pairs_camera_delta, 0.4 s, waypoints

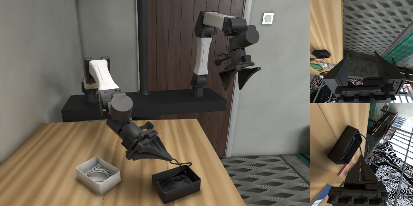R 40 156 612, 74 61 -29, 52 -79 -33, 1. L 325 -65 892, 9 100 -2, 92 -7 40, 75. Camera 1249, 0 -94 -34

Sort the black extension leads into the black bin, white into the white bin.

R: position x=-13 y=+21 z=+6 rotation rx=+18.0 ry=+11.9 rz=+1.8 grip=-1 | L: position x=+0 y=+0 z=+0 rotation rx=+0.1 ry=+0.0 rz=+0.1
